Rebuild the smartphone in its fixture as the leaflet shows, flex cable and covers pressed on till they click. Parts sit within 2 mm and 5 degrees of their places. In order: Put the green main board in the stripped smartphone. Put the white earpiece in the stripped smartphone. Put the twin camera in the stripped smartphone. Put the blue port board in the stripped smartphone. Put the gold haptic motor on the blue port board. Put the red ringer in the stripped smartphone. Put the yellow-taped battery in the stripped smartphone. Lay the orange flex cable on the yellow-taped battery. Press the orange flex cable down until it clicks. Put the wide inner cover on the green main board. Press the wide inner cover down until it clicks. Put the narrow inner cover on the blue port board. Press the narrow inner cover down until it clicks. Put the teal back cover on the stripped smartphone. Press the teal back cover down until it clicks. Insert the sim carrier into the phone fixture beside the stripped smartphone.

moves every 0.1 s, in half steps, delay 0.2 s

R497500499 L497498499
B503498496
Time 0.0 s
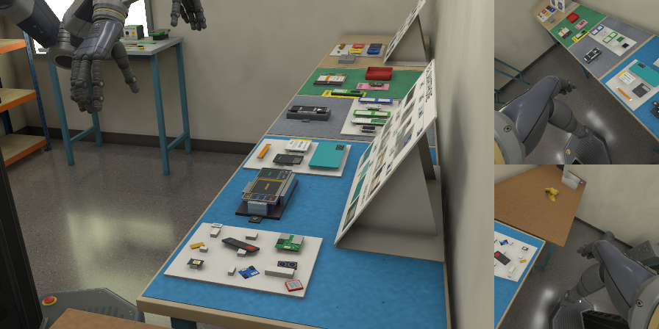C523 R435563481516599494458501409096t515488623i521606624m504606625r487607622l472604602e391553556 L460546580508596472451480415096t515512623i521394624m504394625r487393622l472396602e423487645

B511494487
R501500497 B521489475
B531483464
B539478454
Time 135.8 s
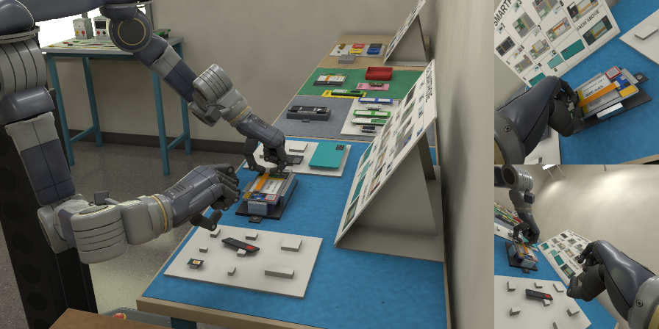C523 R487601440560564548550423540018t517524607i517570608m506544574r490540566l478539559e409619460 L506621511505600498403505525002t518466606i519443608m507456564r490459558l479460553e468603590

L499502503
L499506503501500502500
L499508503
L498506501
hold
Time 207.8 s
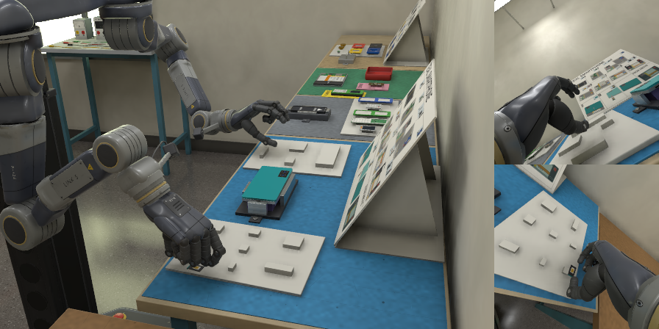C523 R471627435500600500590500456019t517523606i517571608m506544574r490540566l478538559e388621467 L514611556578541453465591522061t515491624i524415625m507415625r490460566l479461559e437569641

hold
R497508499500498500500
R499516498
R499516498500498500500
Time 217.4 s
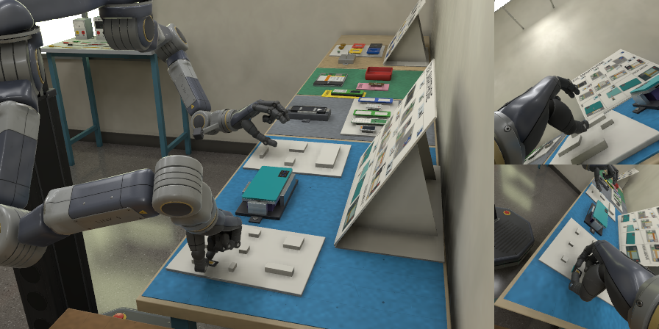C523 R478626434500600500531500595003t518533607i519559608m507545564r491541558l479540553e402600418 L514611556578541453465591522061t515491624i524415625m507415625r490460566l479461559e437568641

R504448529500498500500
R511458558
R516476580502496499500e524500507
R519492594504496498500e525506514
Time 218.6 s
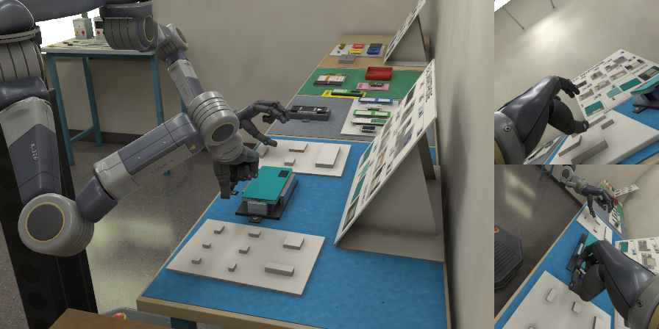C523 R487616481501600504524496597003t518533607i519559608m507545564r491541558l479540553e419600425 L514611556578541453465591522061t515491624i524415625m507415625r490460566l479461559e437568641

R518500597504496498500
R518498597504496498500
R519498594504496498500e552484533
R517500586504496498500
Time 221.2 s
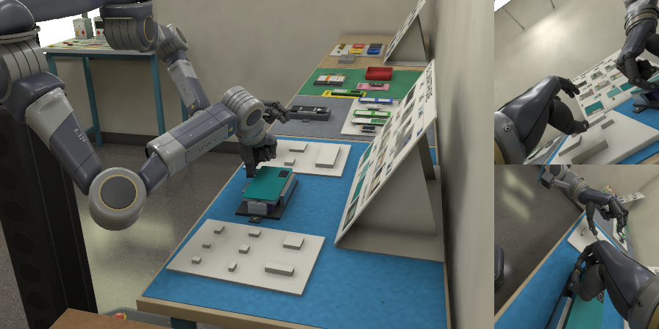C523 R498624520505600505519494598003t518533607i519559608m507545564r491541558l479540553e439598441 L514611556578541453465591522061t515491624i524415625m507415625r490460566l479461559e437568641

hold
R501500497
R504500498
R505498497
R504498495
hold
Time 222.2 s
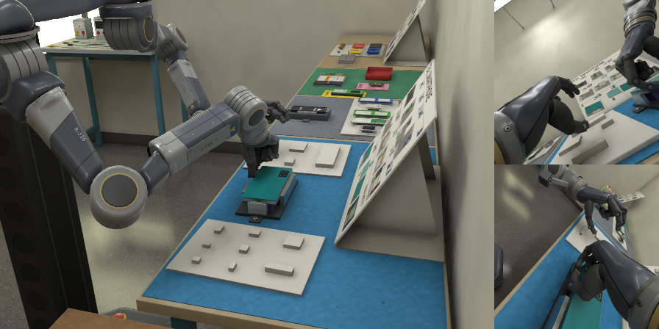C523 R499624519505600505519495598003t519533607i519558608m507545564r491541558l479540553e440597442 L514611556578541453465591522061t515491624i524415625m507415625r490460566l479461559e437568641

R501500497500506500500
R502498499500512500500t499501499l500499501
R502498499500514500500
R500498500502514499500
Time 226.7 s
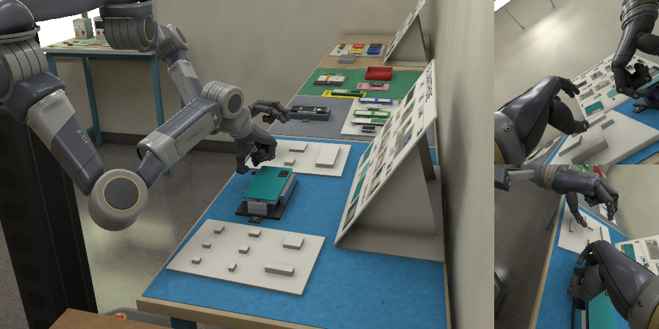C523 R497625525500600500558500582014t517526606i518567608m507544574r490541565l478539559e438600445 L514611556578541453465591522061t515491624i524415625m507415625r490460566l479461559e437568641

hold
R503498496
R507498496
R509498495
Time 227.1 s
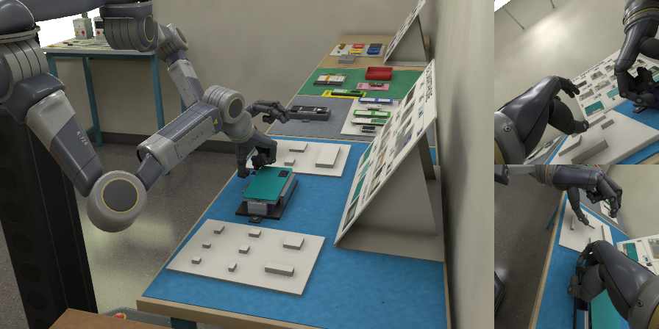C523 R497627524500600500558500582014t517526606i518567608m507544574r490541565l478539559e437601445 L514611556578541453465591522061t515491624i524415625m507415625r490460566l479461559e437568641

R507498496
R506496494
R508498494m499500501
R509498495
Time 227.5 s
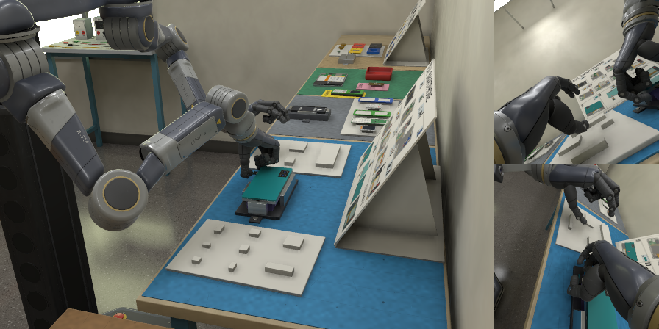C523 R499626524500600500558500582014t517526606i518567608m507544574r490541565l478539559e439600445 L514611556578541453465591522061t515491624i524415625m507415625r490460566l479461559e437568641

R509496495
R509498495
R509498495
R507498496
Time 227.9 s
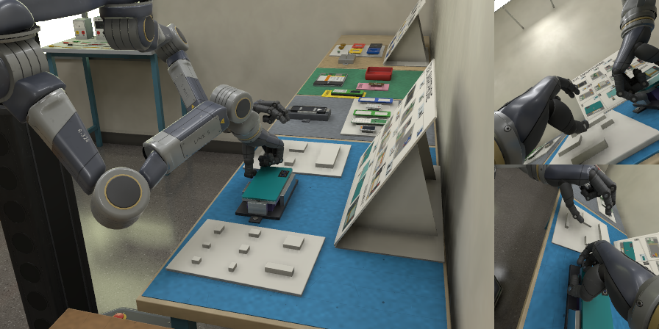C523 R501626523500600500558500582014t517527606i518567608m506544574r490541565l478539559e439599445 L514611556578541453465591522061t515491624i524415625m507415625r490460566l479461559e437568641

R507498496
hold
hold
Rt498501500
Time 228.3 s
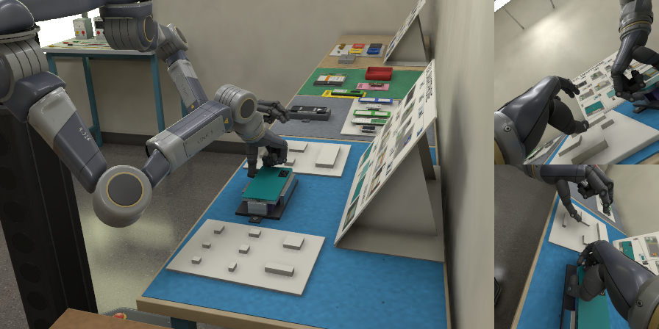C523 R503626522500600500558500582014t519526607i518567608m506544575r490541565l478539559e440598445 L514611556578541453465591522061t515491624i524415625m507415625r490460566l479461559e437568641

hold
R499498498t497502500
R488496502t497502499
R473492505t497502499e494502494
R468476508
R470462507t501500500
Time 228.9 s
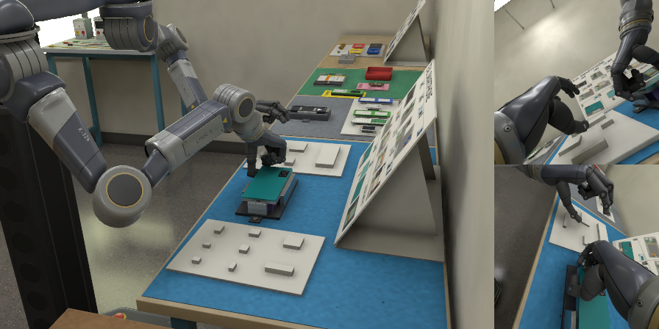C523 R502625523500600500558500582013t517527606i518567608m506544575r490541565l478539559e440599445 L514611556578541453465591522061t515491624i524415625m507415625r490460566l479461559e437568641

R478468505t501499500
R488482502
hold
hold
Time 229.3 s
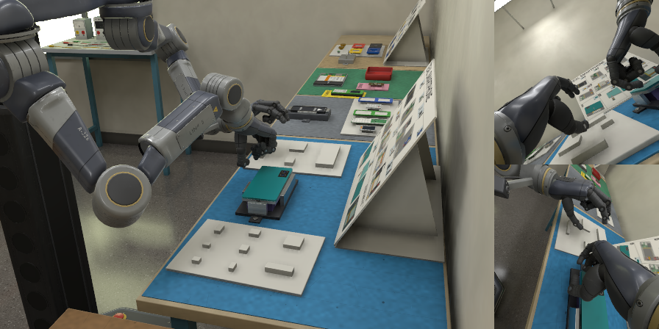C523 R497619524500600500558500582013t517527606i518567608m506544575r490541565l478539559e440598444 L514611556578541453465591522061t515491624i524415625m507415625r490460566l479461559e437568641

R497498499
hold
R497494499t500496500i499504499
R497474499t499487502i498512501
R495452491502500499500t498483510i498515509
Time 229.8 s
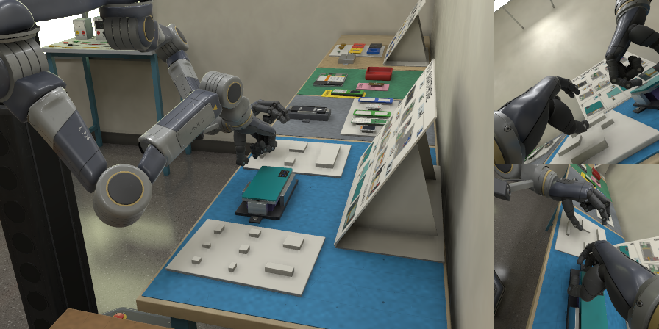C523 R496619524500600500558500582014t517527606i518568608m506544575r490541565l478539559e441598444 L514611556578541453465591522061t515491624i524415625m507415625r490460566l479461559e437568641

R486448457511504492500i498512510
R476458422523508483500i499507506
R469470401529510478500t500497503i500502502e383558456
R468476394528510476500t499499501
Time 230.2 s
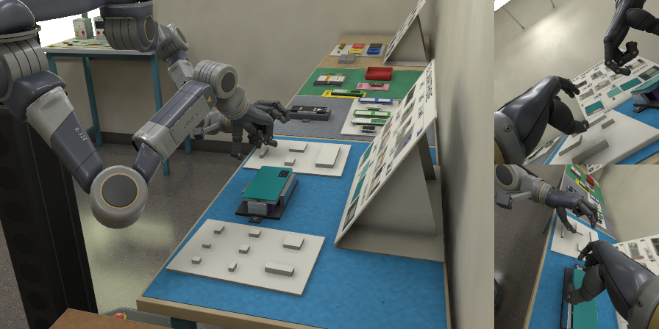C523 R495610519504600506559492580039t515510615i515584617m506544575r490541565l478539559e440597442 L514611556578541453465591522061t515491624i524415625m507415625r490460566l479461559e437568641

R468478394528510476500t500500501
R466478395530510475500
R466478395529510473500
R468480394527510474500
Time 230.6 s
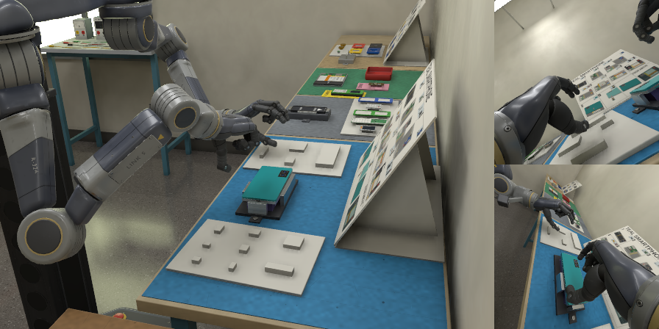C523 R490604496524593527561464570040t515509617i515585618m506544575r490541565l478539559e411611437 L514611556578541453465591522061t515491624i524415625m507415625r490460566l479461559e437568641

R469482396525510475500
R470484402525508475500
R476488422519506481500
R482492446513504486500
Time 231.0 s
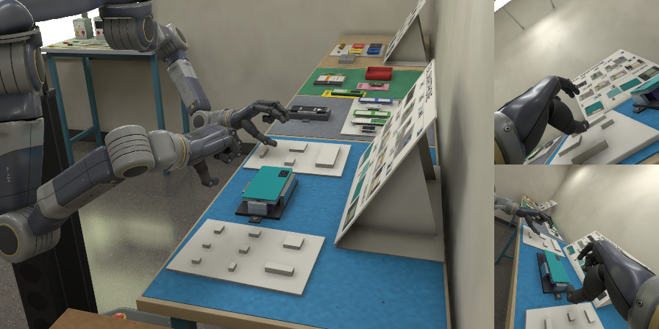C523 R484598474544579543556438555040t515509617i515585618m506544575r490541565l478539559e391619453 L514611556578541453465591522061t515491624i524415625m507415625r490460566l479461559e437568641

R490498473
R496500493502500499500
hold
hold
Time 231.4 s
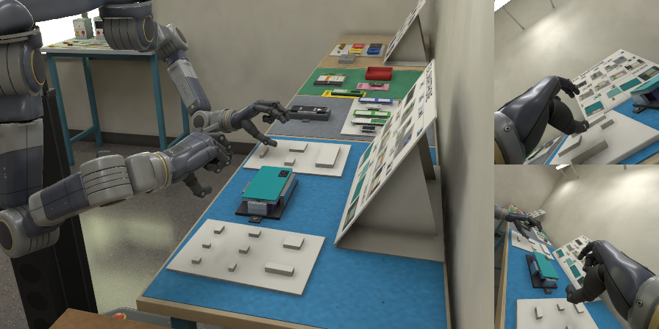C523 R482597464552571548552429548040t515509617i515585618m506544575r490541565l478539559e389620459 L514611556578541453465591522061t515491624i524415625m507415625r490460566l479461559e437568641

hold
hold
R498502501
hold
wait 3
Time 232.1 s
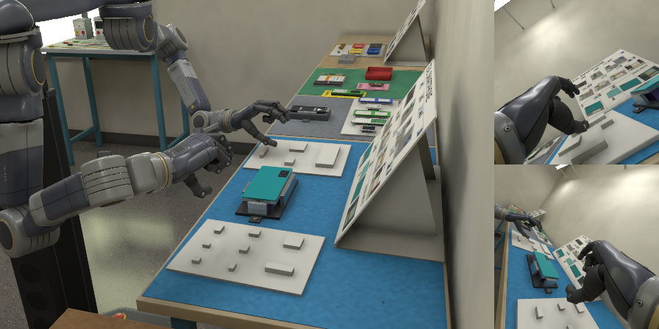C523 R482597465552571548552429548040t515509617i515585618m506544575r490541565l478539559e389620459 L514611556578541453465591522061t515491624i524415625m507415625r490460566l479461559e437569641

hold
hold
hold
hold
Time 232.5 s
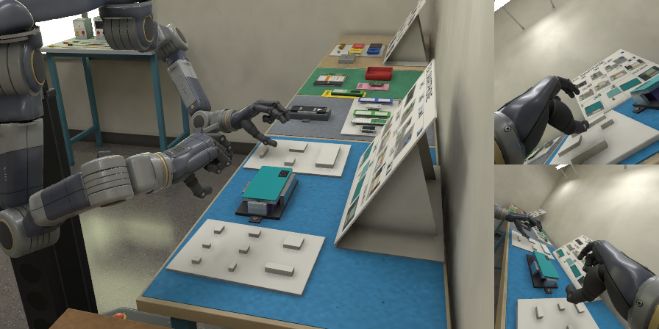C523 R482597465552571548552429548040t515509617i515585618m506544575r490541565l478539559e389620459 L514611556578541453465591522061t515491624i524415625m507415625r490460566l479461559e437568641

hold
hold
hold
hold
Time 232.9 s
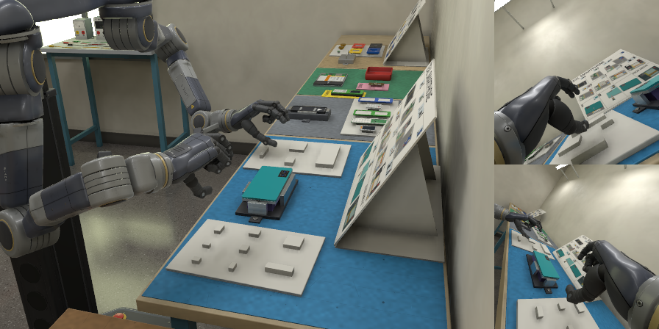C523 R482597465552571548552429548040t515509617i515585618m506544575r490541565l478539559e389620459 L514611556578541453465591522061t515491624i524415625m507415625r490460566l479461559e437568641

done
